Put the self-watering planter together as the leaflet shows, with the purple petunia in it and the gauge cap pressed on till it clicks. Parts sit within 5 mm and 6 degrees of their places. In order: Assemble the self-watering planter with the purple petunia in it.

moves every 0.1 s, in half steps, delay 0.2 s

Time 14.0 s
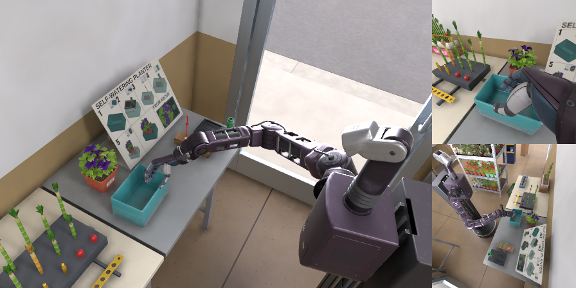C544 R476732439475576440408500539037t512516604i518565605m503565605r490566602l477568592e573700475

R496550480t501510499i500496500m500498500
R498540485t500505500i500495500m500496500r500495500l500495500
R500530487m500496500r500496500
R498520491t499497500i500499500m500499500
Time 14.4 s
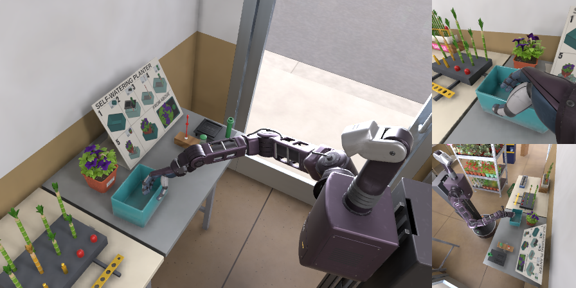C544 R474743435475576440408500538035t513517604i518565605m503565605r490564602l477566592e571705471

R499510496t500504499i500498500
Rt500499500i500499500m500498500
Rt500503500i500498500m500499500
Rt500502500i500496500m500496500r500495500l500496500
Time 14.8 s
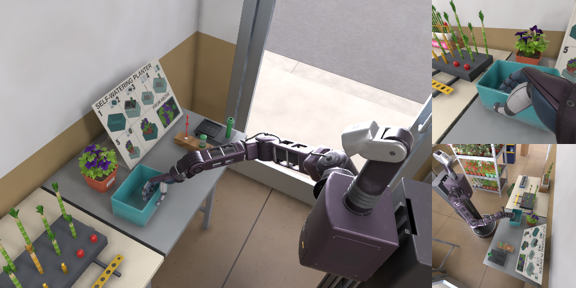C544 R474748433475576440408500538030t513519604i518561605m503562605r490560602l477562592e571708469

Rt500504500i500496500m500496500l500495500
Ri500496500r500495500
Rt500503500i500496500m500496500r500495500l500495500
Rt500503500i500496500m500496500r500495500l500495500
